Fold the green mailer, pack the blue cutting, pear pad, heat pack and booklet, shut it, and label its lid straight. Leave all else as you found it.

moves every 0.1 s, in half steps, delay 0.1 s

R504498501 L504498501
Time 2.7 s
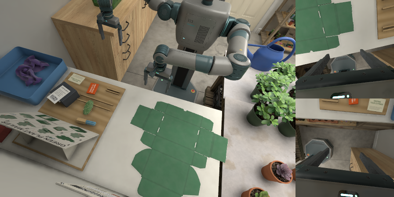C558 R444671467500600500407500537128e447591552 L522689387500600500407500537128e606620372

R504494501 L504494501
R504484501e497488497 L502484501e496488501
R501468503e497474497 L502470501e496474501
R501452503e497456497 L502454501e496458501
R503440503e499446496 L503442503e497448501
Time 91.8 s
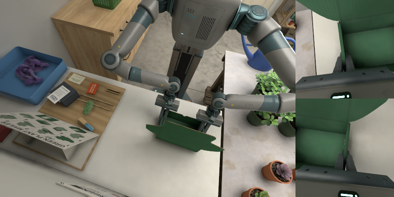C558 R532714338487590459405500531009e460642391 L588716320487591460405500531009e673620334

hold
hold
hold
hold
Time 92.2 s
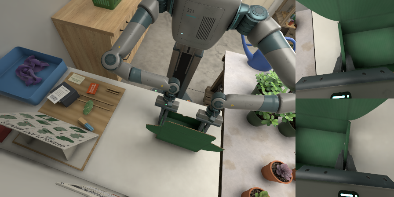C558 R531715338487590459405500531009e460643392 L588716320487591460405500531009e673620335

L498494499500500500520
L499490497
L499490496
L501486498
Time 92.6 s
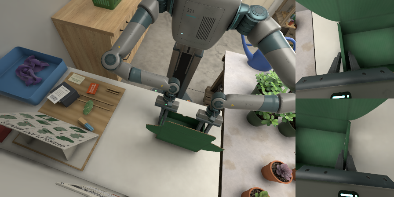C558 R531715338487590459405500531009e460643392 L588715319487591460405500531029e674620334

L500450500506500502500
L499406502511500504500e523434499
L493374502517500507500e529412501
L482370505520502510489e527410502
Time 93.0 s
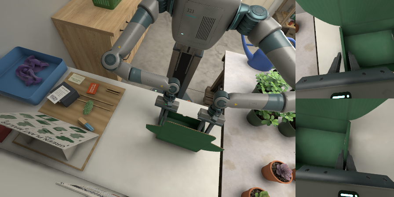C558 R531715338487590459405500531009e460643392 L588705319486592464405498531029e677611334

L451402510526502517500e503440497
L414440515530504524491e485470489
L387474519535506530500e464498482
L374490521536506532492e454512479
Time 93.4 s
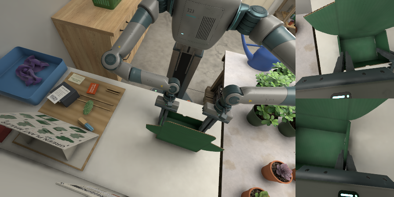C558 R531715338487590459405500531009e460643392 L579691321476595478406483531008e676604333

L366496525536506532500
L361500527534508532500
L358506533531508529500
L355508534527510527500e413546477
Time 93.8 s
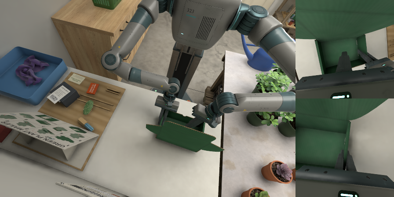C558 R531715338487590459405500531009e461643392 L557690325459591499412461529000e665609329

L356512536526510525500
L365514537522508522500
L401526527516506516500
L444540518
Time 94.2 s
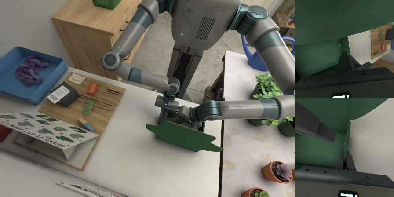C558 R531715338487590459405500531009e461643391 L534692330448584515420446526000e650617327

L479550508
L494550505501500503500
L501540503
L501540503
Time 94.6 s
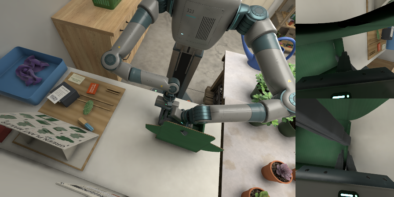C558 R531715338487590459405500531009e460643392 L529696332445581518423442525000e648622327

hold
R501504503499502502507
hold
hold
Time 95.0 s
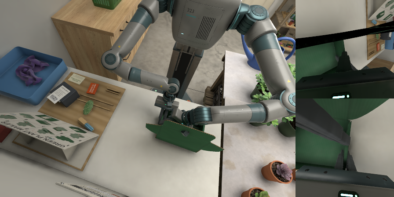C558 R531715338487591460405501531010e460643392 L529697332444581518423441525000e649622328

hold
hold
R499502502499500502508
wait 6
R501502503501502503506 L499490504e489480494
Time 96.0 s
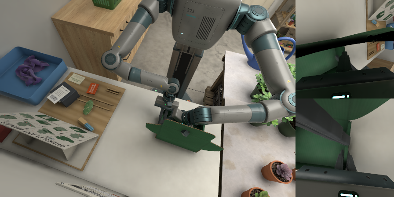C558 R531715338487590459405501531009e460643392 L529697332444581518423441525000e649623328

L506454502498502493500e499458491
L537436497494500492500e527440494
R499502504500500500500 L578436491489498488500
L613460487488496486500
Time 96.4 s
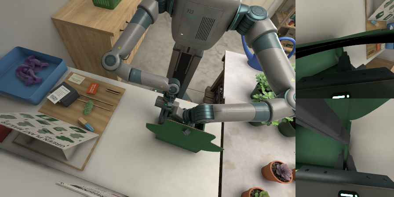C558 R531715338486590460405500532009e461643391 L534690330447583516421445526000e653614327

R496500507 L629478484488496486500
R470500507500496500500 L632488481488496486500
R439498508500494500500 L633490479486496485500e595464530
R413498508500492500500 L630490480486496483500
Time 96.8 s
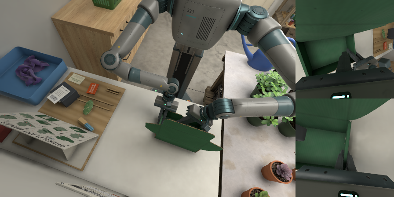C558 R528715338487590459405500530009e457642394 L556687327454588508416453528000e670608331

R403498509500490500500e422468553 L627490482486496483500
R403498509500490500500e426464556 L629488482488496484500
R403500509500492500500e429464559 L625490483488496486500
R405500508500492500500 L590494488491498489500
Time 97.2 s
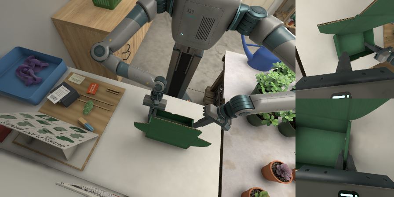C558 R511715340490590459403500525009e443637404 L578685323461592500412463529000e685603338

R409500509500492500500 L547496496
R435500507
R463500505
hold
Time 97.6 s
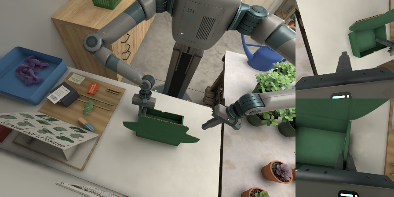C558 R499715341491590458402500521009e435633412 L584685322464593498411466530000e689602340

hold
hold
L499498502
R500498500499498502521 L521490507499500496513
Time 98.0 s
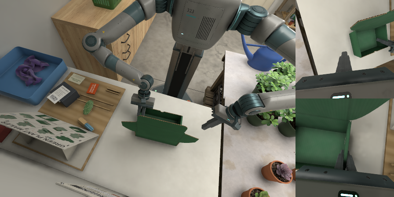C558 R499715341491590458402500521009e435633413 L584685322464593498411466530000e689601340

R499494496 L562476515498502487500
L602462524496502478516
R501492496 L623454530494502471500
R500476500508500496500 L630452533495502469513
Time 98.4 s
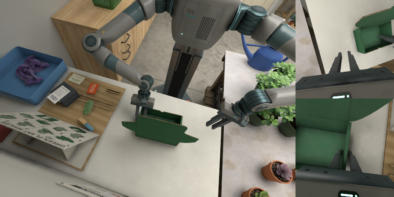C558 R499715340491590458402500520030e435633412 L597680325473596496408476531025e697598346

R498444499519498491500 L630450533495502469500
R496412499531498487500e492420472 L631450531495502469512
R499392502539498483500 L631450531495502469500
R501388517539500483503 L609458526498502474500
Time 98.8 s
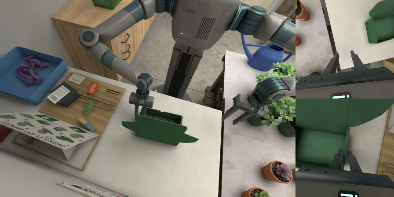C558 R499703340497596472402503520030e434623409 L619672329490599492406493533050e708594355

R500392540536502486500 L568474517499502483500
R495410570528506492506
R490434598517510499500
R487452615510512503505e465468544 L499496504
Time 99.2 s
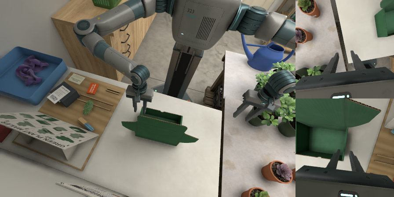C558 R498687349502599488403505523039e431612410 L628669331497600492406500534050e711593359

R488460624505512506500e463472549
R489462629505512506506
R489464629505512506500
R490470606505510506500
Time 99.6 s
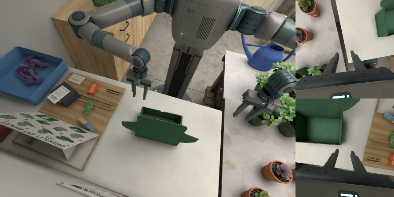C558 R497681369499599490405502530050e425608419 L628668331497600492406500533050e711593359

R493482567
hold
hold
R499500504
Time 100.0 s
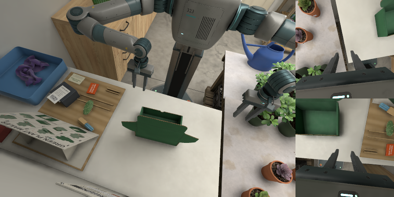C558 R496679377497600491405500532050e423607422 L628668331497600492406500533050e711593359

hold
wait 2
L501498503
L501498503
hold
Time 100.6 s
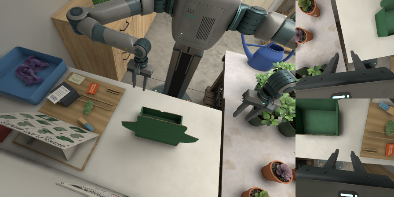C558 R496679377497600491405500532050e423607422 L628668331497600492406500533050e711593359

L501498504
hold
hold
hold
B500499501
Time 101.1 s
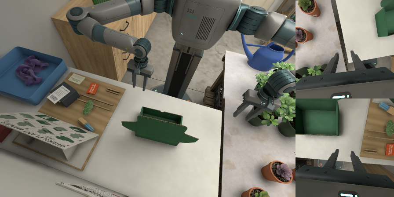C558 R496679377497600491405500532050e423607422 L628668332497600492406500533050e711593359

B500492511
B501479528
B501469542
B501468543
